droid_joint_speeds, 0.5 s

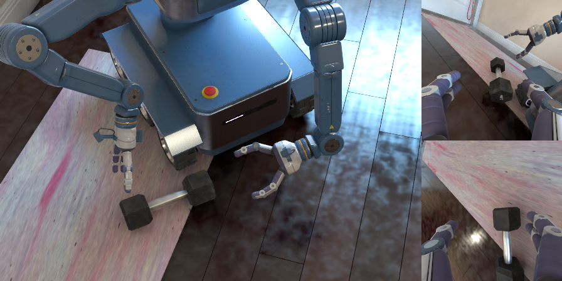R joints 115 71 138 4 70 112, 322 -413 196, 43 -37 -83, -87 8 -48, 122, tips 0 -70 146, 12 69 147, -12 69 147. L joints 80 -12 60 -95 73 132, 470 -106 178, -19 -95 -26, -93 9 35, 109, tips 0 63 146, 12 -62 147, -12 -62 146. Torso joints 157. Camera 1329 -561 1575, -57 24 -79, 45 89 -6

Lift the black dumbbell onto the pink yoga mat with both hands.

done
